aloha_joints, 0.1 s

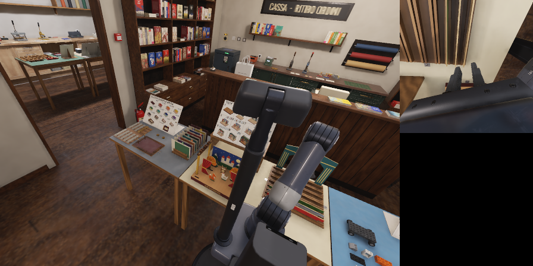R joints 14 35 100 5 55 50, 420 -73 150, -14 11 -98, -92 -39 8, 24. Torso joints 582. Base. Camera -453 137 972, 73 36 -58, 49 -87 9
[0.245, 0.608, 1.742, 0.090, 0.953, 0.869, 0.22, 0.582, 0.000, 0.000, 0.000]

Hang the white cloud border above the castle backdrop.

[0.335, 0.673, 1.745, 0.061, 0.807, 0.993, 0.22, 0.582, 0.000, 0.000, 0.000]
